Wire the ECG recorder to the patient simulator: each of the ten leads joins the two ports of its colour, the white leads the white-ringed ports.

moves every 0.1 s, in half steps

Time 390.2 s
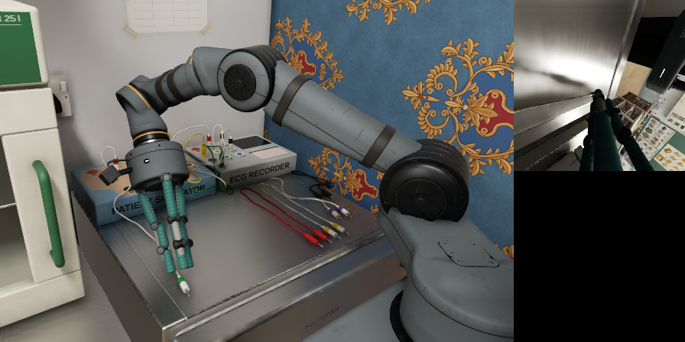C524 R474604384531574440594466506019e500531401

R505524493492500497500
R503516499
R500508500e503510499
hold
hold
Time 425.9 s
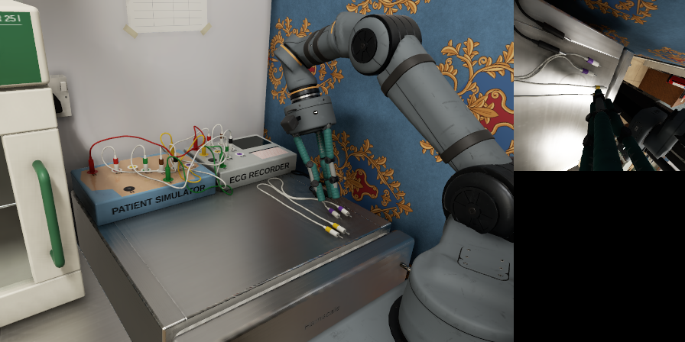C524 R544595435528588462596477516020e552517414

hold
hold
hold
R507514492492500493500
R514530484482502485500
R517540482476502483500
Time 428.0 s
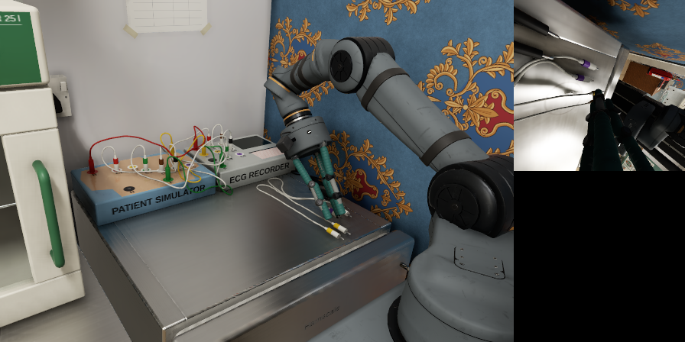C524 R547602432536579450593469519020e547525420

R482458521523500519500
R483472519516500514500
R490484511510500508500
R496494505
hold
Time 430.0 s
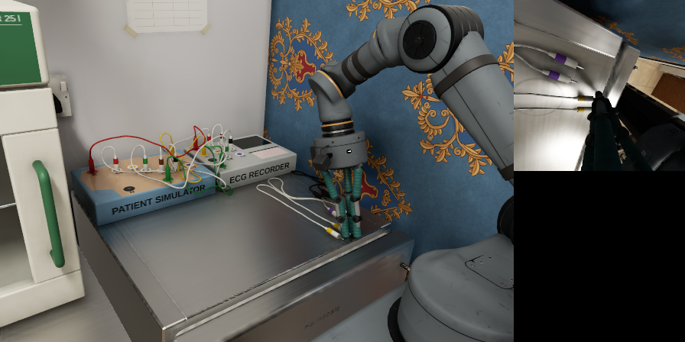C524 R555609421520594472598483514011e566512397

R502500501
hold
hold
R500500500
R500500500500500500489
hold
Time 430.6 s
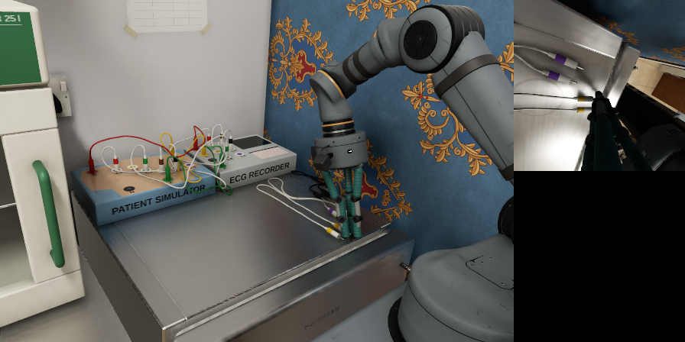C524 R555609421520594472598483514010e566512397

hold
hold
hold
hold
hold
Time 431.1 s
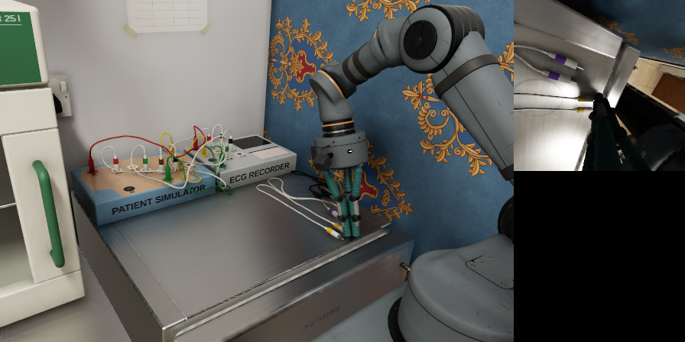C524 R555609421520594472598483514004e566512397

hold
R502496501
R505492504
R507494505
R506504506
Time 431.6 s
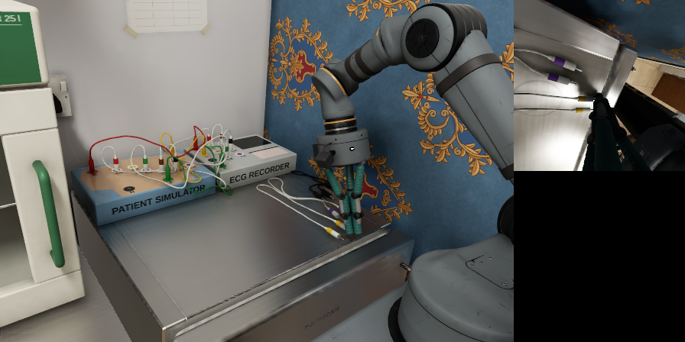C524 R556608422520594472598483514003e567512397

R505508504
hold
R500500500
hold
hold
R500500500500500500514
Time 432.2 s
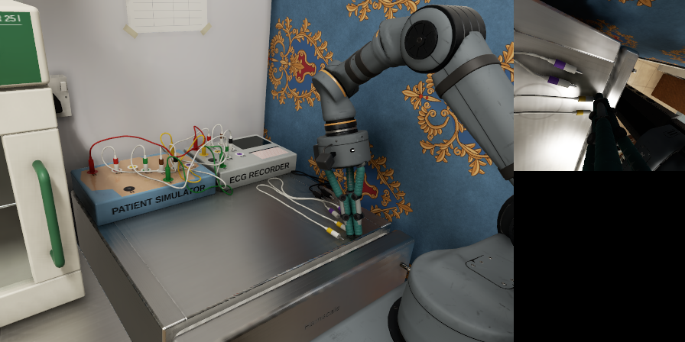C524 R557608423520594472598483514003e567512398

hold
hold
hold
hold
hold
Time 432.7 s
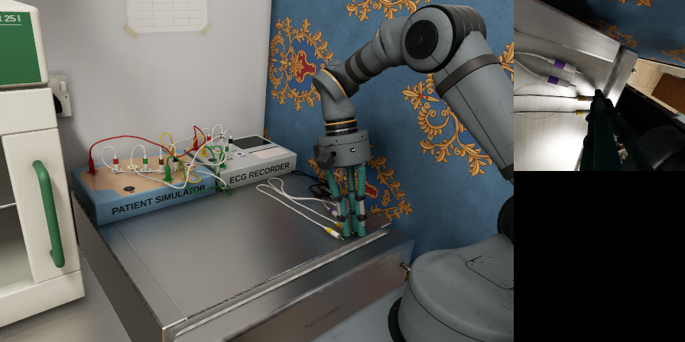C524 R557608423520594472598483514019e567512398

R499498502
R499490504
R492480510497500497500
R485472518492500493500
R477472530489500490500
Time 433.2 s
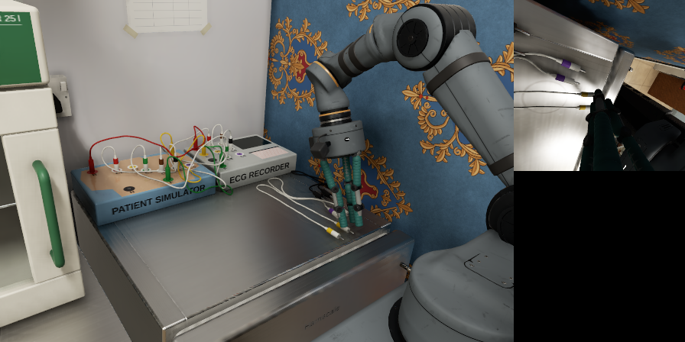C524 R554603426523592469597481515020e565512401

R472474539487500489500
R469478542485500488500
R470484538485500488500
R478490528489498490500
R485494518494498494500
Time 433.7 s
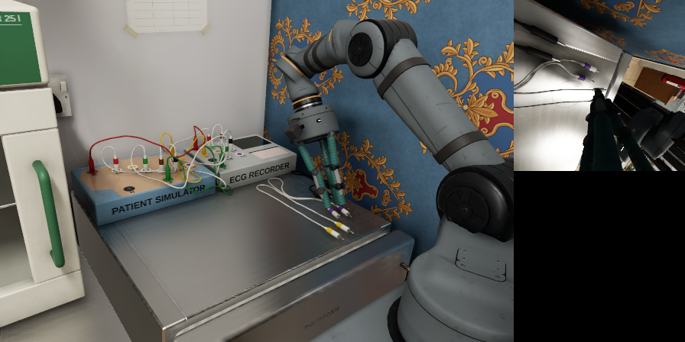C524 R547599435531585458595474518020e551519416

R493498508497500497500
hold
hold
hold
hold
hold
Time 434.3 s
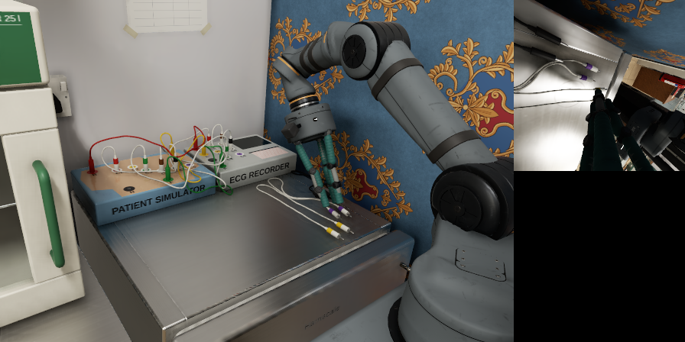C524 R547598436532585457595474518020e549520418

R507512492493500495500
R514522484485502488500
R515526482480502485500
R512526483480502485500
R511526487487500489500
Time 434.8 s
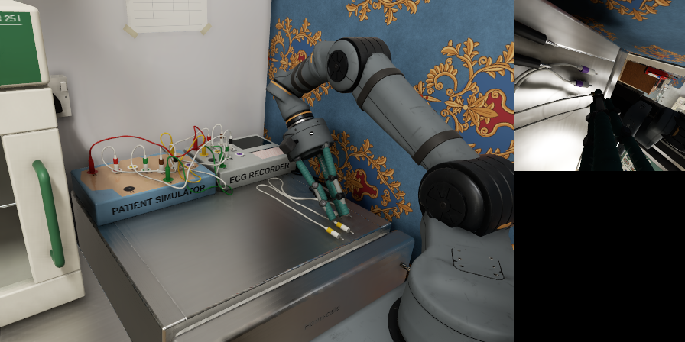C524 R550605432540573445592466521020e545527424

R508524490493500495500
R505518493
R503512499
R500506500
R500506500
hold
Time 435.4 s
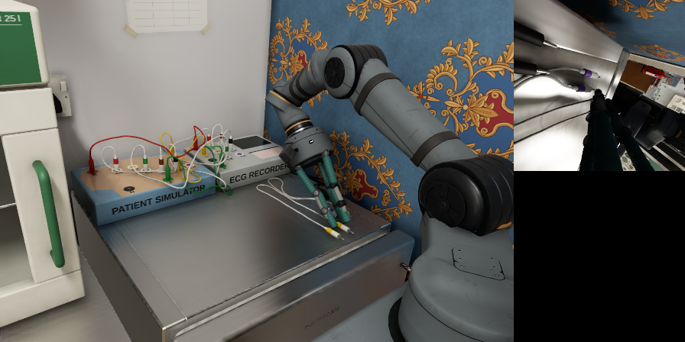C524 R551608431540572443591465521020e544530425

hold
R500506500500498500490
R500506500500498500490
R500508500500500500490
R502506501500500500483
hold
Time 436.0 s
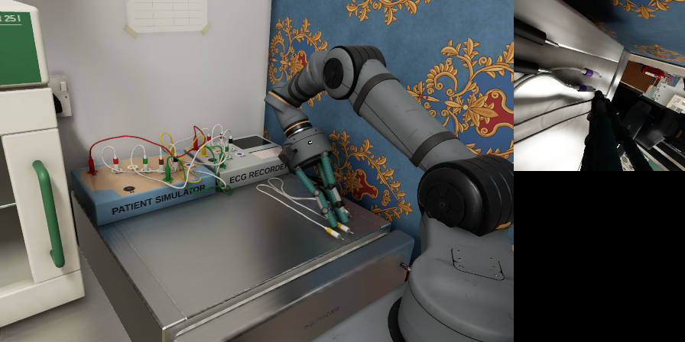C524 R550608431541572443591465522013e544530425

hold
hold
hold
hold
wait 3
R498490506509502503500
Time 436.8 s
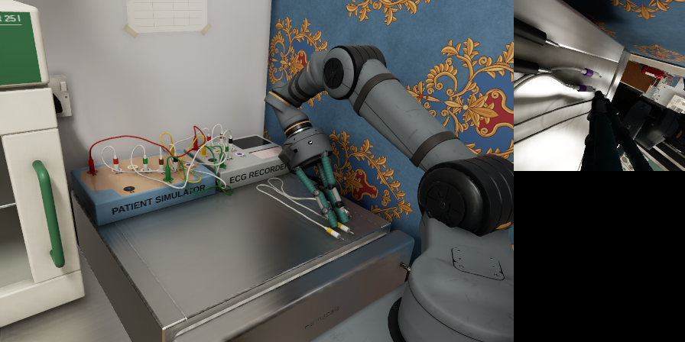C524 R550608431540572444591465521013e544530425

R492474510519506507500
R484458516526508511500e529458466
R475450523530510512500
R467450529532510511500
R460450535532510511500
